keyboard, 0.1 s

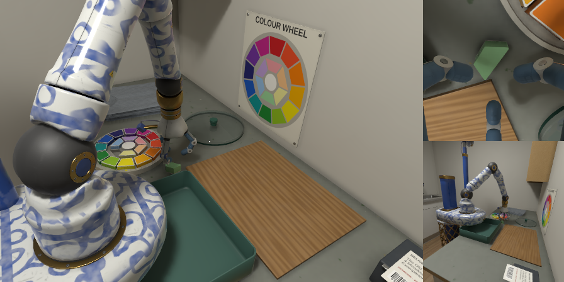R -105 557 732, 1 100 0, 31 -1 95, 47, tips 0 -32 133, 27 16 132, -27 16 132. Base. Camera 614, 2 56 83, 100 -3 0

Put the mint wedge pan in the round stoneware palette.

> a1 s1 q8
